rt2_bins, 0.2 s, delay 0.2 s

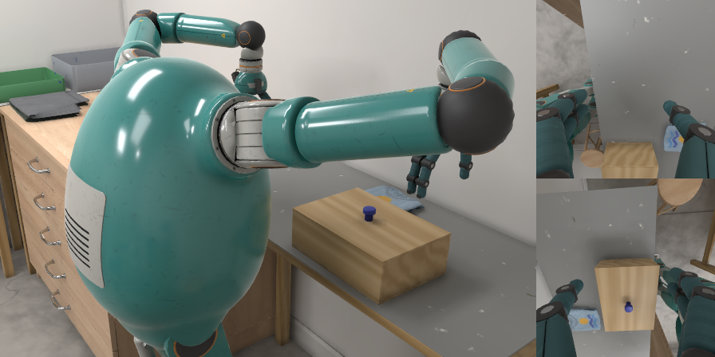R 343 -342 254, -1 1 -100, -100 1 1, 119, tips 0 -69 145, 12 68 146, -12 67 147. L 340 263 197, 0 0 -100, 100 -8 0, 105, tips 0 62 146, 12 -60 147, -12 -61 147. Base. Camera -504 -937 677, 55 73 -40, 80 -60 1

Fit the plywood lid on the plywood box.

0 128 128 128 128 128 128 14 128 128 128 128 128 128 128 128 128 128 128 128 128 128 128 41 128 128 128 128 128 128 128 128 128 128 128 128
